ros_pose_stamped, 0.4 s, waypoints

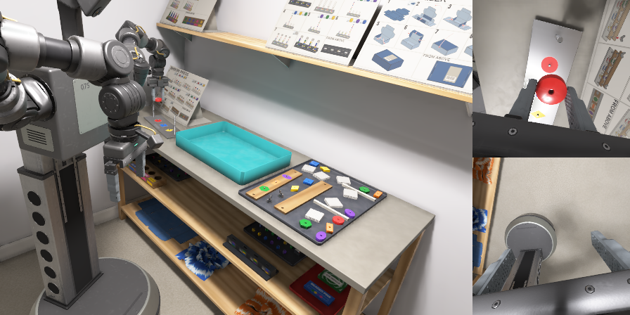R 420 -260 300, 0 0 -100, 13 -99 0, 110. L -157 786 148, 0 0 -100, 58 82 0, 41. Base. Camera 866 -831 733, -27 85 -44, 93 34 9
right_pose: {position: {x: 0.4196, y: -0.2600, z: 0.2998}, orientation: {x: -0.998, y: -0.066, z: -0.002, w: 0.000}}
right_gripper: {position: 0.1100}
left_pose: {position: {x: -0.1567, y: 0.7863, z: 0.1476}, orientation: {x: 0.302, y: 0.953, z: 0.001, w: 0.001}}
left_gripper: {position: 0.0408}
base: {forward: 0.0000, left: 0.0000, turn_left: 0.000}

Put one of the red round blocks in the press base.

right_pose: {position: {x: 0.4198, y: -0.2597, z: 0.2998}, orientation: {x: -0.998, y: -0.066, z: -0.002, w: 0.000}}
left_pose: {position: {x: -0.1557, y: 0.7832, z: 0.0935}, orientation: {x: 0.304, y: 0.953, z: 0.001, w: 0.000}}
left_gripper: {position: 0.0347}
base: {forward: -0.0002, left: 0.0000, turn_left: 0.000}
